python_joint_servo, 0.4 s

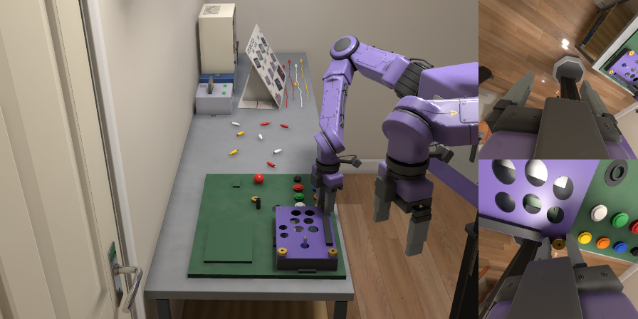R joints 125 83 20 139 -95 -76 74, 297 -293 74, 0 0 -100, 12 -99 0, 32. L joints 163 41 30 111 -17 -94 65, 439 242 392, 0 0 -100, 0 -100 0, 94. Torso joints 822. Base. Camera 939 897 982, -27 -83 -49, -95 32 -2
right.servo_j([2.182, 1.457, 0.341, 2.425, -1.657, -1.328, 1.285])
right.gripper.move(0.032)
left.servo_j([2.840, 0.720, 0.531, 1.939, -0.295, -1.639, 1.141])
left.gripper.move(0.094)
torso.move(0.822)
base.move(0.000, 0.000, 0.000)

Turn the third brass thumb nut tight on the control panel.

right.servo_j([2.213, 1.451, 0.312, 2.426, -1.651, -1.326, 0.164])
left.servo_j([2.842, 0.719, 0.532, 1.937, -0.291, -1.643, 1.141])
torso.move(0.820)
